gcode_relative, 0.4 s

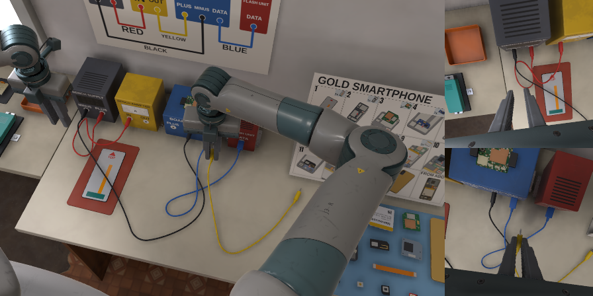R 583 -107 102, -1 0 -100, 11 -99 0, 11. L 570 301 135, 0 0 -100, 0 -100 0, 23. Base. Camera 62 -233 985, 52 10 -85, 23 -97 2

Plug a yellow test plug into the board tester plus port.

T1 G91 G1 X18.3 Y90.7 Z-21.6 A-0.2 B0.1 C-3.3 S0.0
T2 G91 G1 X-0.1 Y0.6 Z-0.2
